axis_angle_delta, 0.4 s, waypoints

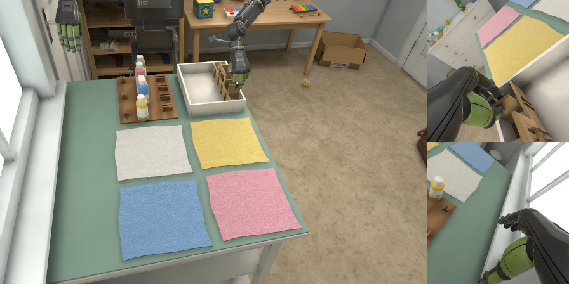R 500 -297 1062, 0 0 -100, 100 0 0, 96, tips 15 -12 123, 21 106 124, 4 106 125, -13 107 122, -28 104 102. L 587 297 890, 10 0 -100, -99 -2 -10, 0, tips 13 -40 123, 22 -55 125, 1 -54 125, -10 -43 56, -22 -42 51. Base. Camera 1691 -53 1682, -69 18 -70, 18 98 7

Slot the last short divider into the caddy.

right position: 0.0 0.0 0.0; rotation: 1.00 -0.03 0.01 0.1; thumb: 0.0 0.0 0.0
left position: 0.0 0.0 -1.2; gripper: 0.1; thumb: 0.2 -2.7 -1.3; index: -0.2 1.5 -0.7; middle: 0.4 1.4 -0.7; ring: 0.0 0.1 0.0; little: 0.1 0.1 0.1
base: 0.0 0.0 0.0
